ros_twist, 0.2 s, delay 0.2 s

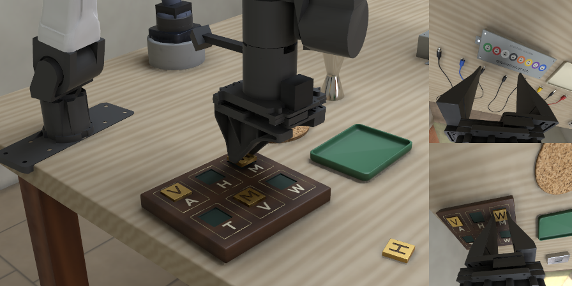R 325 -256 34, 0 0 -100, 18 98 0, 24. L 398 297 127, -1 -1 -100, -4 100 -1, 75. Camera 712 -787 390, -55 69 -47, 79 61 -3

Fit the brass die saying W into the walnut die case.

right_twist: {linear: {x: 0.145, y: -0.006, z: 0.017}, angular: {x: 0.13, y: -0.15, z: 0.01}}
right_gripper: {position: 0.020}
left_twist: {linear: {x: 0.000, y: 0.000, z: 0.000}, angular: {x: 0.00, y: 0.00, z: 0.00}}
left_gripper: {position: 0.075}
